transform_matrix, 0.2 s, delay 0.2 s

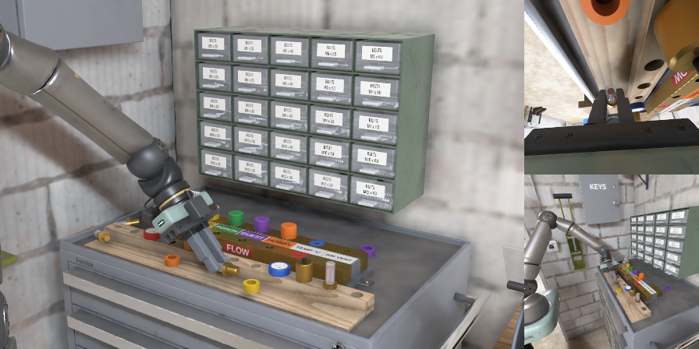R 499 -27 30, 2 -65 -76, 100 -3 6, 13. Camera -329 -656 493, 81 52 -28, 54 -84 0
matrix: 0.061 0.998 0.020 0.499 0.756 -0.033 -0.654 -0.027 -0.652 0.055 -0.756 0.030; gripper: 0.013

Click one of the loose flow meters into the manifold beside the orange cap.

matrix: 0.174 0.981 0.084 0.508 0.813 -0.095 -0.574 -0.031 -0.555 0.168 -0.815 0.041; gripper: 0.008
